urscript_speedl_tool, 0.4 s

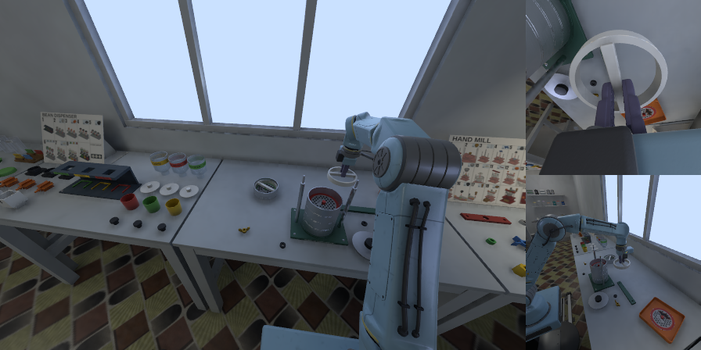R 323 424 577, -1 100 0, 18 0 98, 11. Camera 601, 0 60 80, 100 0 0

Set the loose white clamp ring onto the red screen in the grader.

speedl(in_tool([0.123, -0.171, -0.092, 0.01, -0.01, 0.04]), a=5)
rq_move(255)
